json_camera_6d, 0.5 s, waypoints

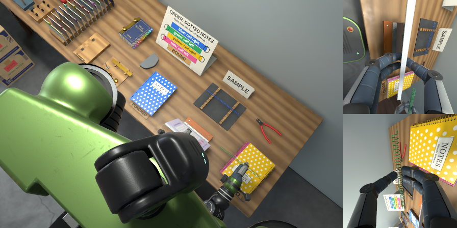R 298 216 1159, 57 -46 68, -29 66 69, 8, tips 0 -14 145, 12 11 146, -12 12 146. L 57 107 1213, 35 -6 93, 58 -77 -27, 3, tips 0 17 144, 12 -3 144, -12 -3 144. Base. Camera 1336, -1 -35 -94
{"right": {"position": [0.298, 0.216, 1.159], "rotation": [0.770, 0.590, -0.242, -0.290, 0.662, 0.691], "gripper": 0.008, "thumb": [0.000, -0.014, 0.145], "index": [0.012, 0.011, 0.146], "middle": [-0.012, 0.012, 0.146]}, "left": {"position": [0.057, 0.107, 1.213], "rotation": [-0.734, -0.635, 0.239, 0.580, -0.770, -0.266], "gripper": 0.003, "thumb": [0.000, 0.017, 0.144], "index": [0.012, -0.003, 0.144], "middle": [-0.012, -0.003, 0.144]}, "base": [0.000, 0.000, 0.000]}

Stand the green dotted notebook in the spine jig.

{"right": {"position": [0.298, 0.216, 1.159], "rotation": [0.770, 0.590, -0.242, -0.290, 0.662, 0.691], "gripper": 0.000, "thumb": [0.000, -0.006, 0.142], "index": [0.012, 0.005, 0.144], "middle": [-0.012, 0.006, 0.144]}, "left": {"position": [0.086, 0.074, 1.210], "rotation": [-0.733, -0.633, 0.250, 0.665, -0.744, 0.066], "gripper": 0.000, "thumb": [0.000, -0.002, 0.135], "index": [0.012, 0.009, 0.137], "middle": [-0.012, 0.010, 0.138]}, "base": [0.000, 0.000, 0.000]}
